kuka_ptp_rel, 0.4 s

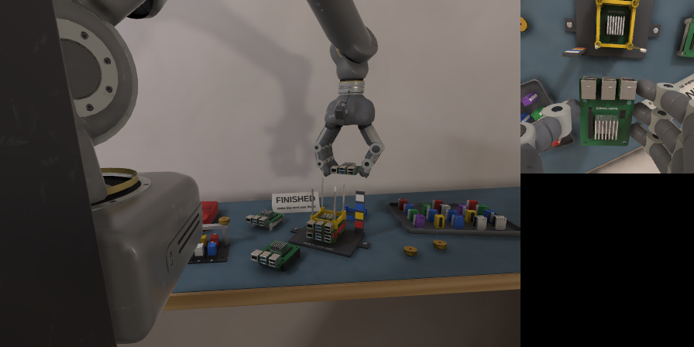R joints 38 36 -3 91 -12 63 -120, 524 -375 154, 2 3 -100, 50 86 3, 60, tips 0 -43 176, 30 40 178, 0 40 178, -30 40 178. Torso joints 759. Base. Camera -194 -197 310, 97 5 -23, 5 -100 -4

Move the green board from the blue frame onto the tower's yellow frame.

PTP_REL {A1 0.48, A2 -13.03, A3 -0.02, A4 18.13, A5 1.37, A6 -6.08, A7 1.08}
GRIP(45.6)
